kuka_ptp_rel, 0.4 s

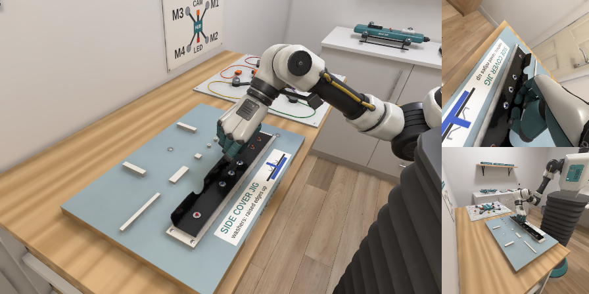R joints 5 18 117 45 -89 -54, 425 -220 54, 18 -8 -98, 41 91 0, 0, tips 16 35 103, 19 57 104, 7 43 68, -10 40 61, -22 39 55. Torso joints 388. Base. Camera 364 277 459, 15 -78 -61, -97 -22 4

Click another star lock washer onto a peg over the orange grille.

PTP_REL {A1 15.53, A2 -3.55, A3 -16.93, A4 -3.24, A5 -1.99, A6 1.35}
GRIP(4.7)
SET_thumb({thumb_x 1.0, thumb_y -2.0, thumb_z 2.5})
SET_index({index_x -0.2, index_y 1.8, index_z 2.5})
SET_middle({middle_x -1.0, middle_y -0.1, middle_z 3.8})
SET_ring({ring_x 0.0, ring_y -0.1, ring_z 2.6})
SET_little({little_x 0.8, little_y -0.1, little_z 1.5})
